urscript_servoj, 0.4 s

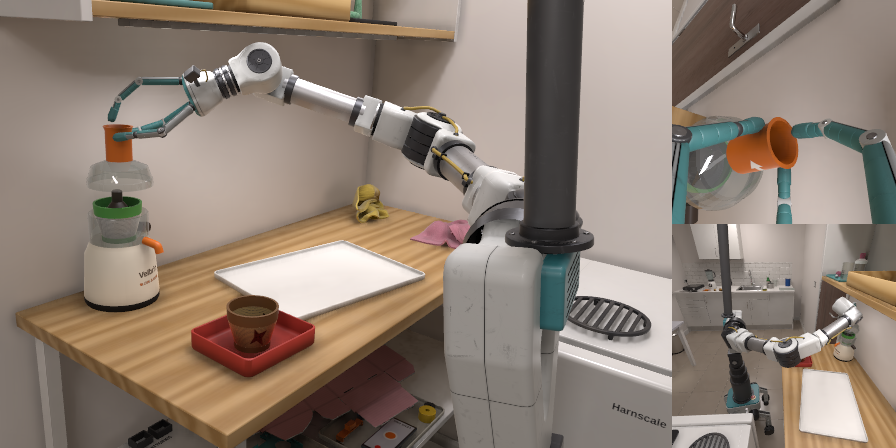R joints 111 52 -88 73 -61 43 -146, 824 -177 346, 71 58 -40, 70 -54 46, 40, tips 0 -30 199, 14 8 197, -29 17 200. Torso joints 256. Base. Camera -52 649 533, 42 -86 -30, -89 -46 6
servoj([1.9419, 0.9116, -1.5376, 1.2683, -1.0665, 0.7440, -2.5536])
rq_move(197)
set_thumb([0.000, -0.030, 0.199])
set_index([0.014, 0.008, 0.197])
set_middle([-0.029, 0.017, 0.200])
set_torso([0.256])
set_base([0.000, 0.000, 0.0000])

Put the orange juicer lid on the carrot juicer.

servoj([1.9573, 0.8921, -1.5686, 1.2493, -1.0273, 0.7321, -2.5888])
rq_move(219)
set_thumb([0.000, -0.021, 0.197])
set_index([0.014, 0.008, 0.196])
set_middle([-0.017, 0.004, 0.197])
set_torso([0.254])
set_base([0.000, 0.000, 0.0002])
